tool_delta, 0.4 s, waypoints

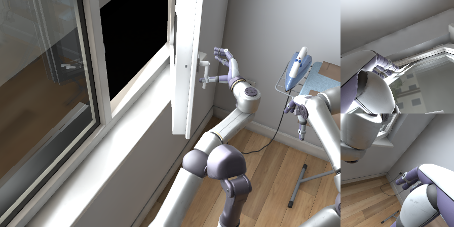R 464 1006 941, 0 100 0, -11 0 99, 106, tips 16 -12 136, 28 115 137, 6 116 138, -18 116 134. L 184 989 1217, -82 20 53, -49 21 -84, 106, tips 17 23 131, 28 -115 137, 5 -116 138, -18 -116 134. Camera 2252, 2 72 70, 100 -3 0

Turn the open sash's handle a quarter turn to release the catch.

R500502501 L474460515520498474500t499480507
